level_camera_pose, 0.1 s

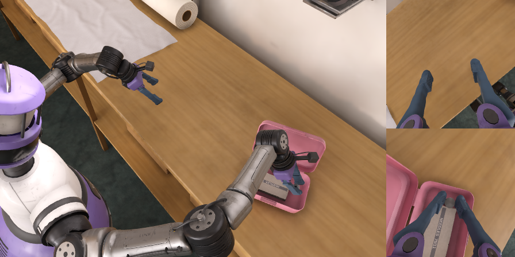R 325 895 449, 51 83 -22, -39 0 -92, 20. L -132 834 793, 60 79 13, 21 0 -98, 82. Camera 970, 0 80 60, 100 0 0
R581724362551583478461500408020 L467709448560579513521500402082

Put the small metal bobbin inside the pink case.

R584724362551583477459500409012 L467708448
